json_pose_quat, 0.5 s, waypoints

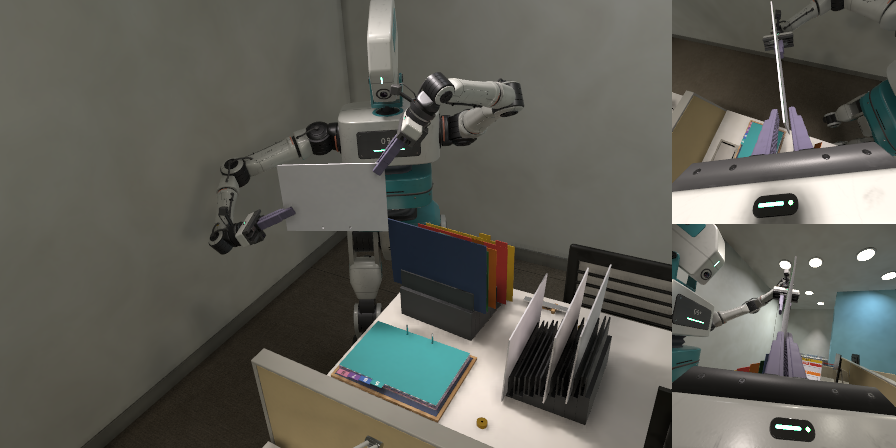R 465 -276 1140, 6 91 41, 100 -7 0, 3. L 482 -12 1269, -3 -61 -79, -100 6 0, 20. Base. Camera 1846 84 1891, -86 -14 -50, -11 99 -11
{"right": {"position": [0.465, -0.276, 1.140], "rotation": [0.573, -0.395, -0.371, -0.615], "gripper": 0.003}, "left": {"position": [0.482, -0.012, 1.269], "rotation": [0.235, 0.650, -0.687, 0.223], "gripper": 0.020}, "base": [0.000, 0.000, 0.000]}

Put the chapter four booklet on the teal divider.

{"right": {"position": [0.465, -0.277, 1.141], "rotation": [0.574, -0.393, -0.369, -0.617], "gripper": 0.000}, "left": {"position": [0.482, -0.008, 1.274], "rotation": [0.235, 0.651, -0.687, 0.224]}}
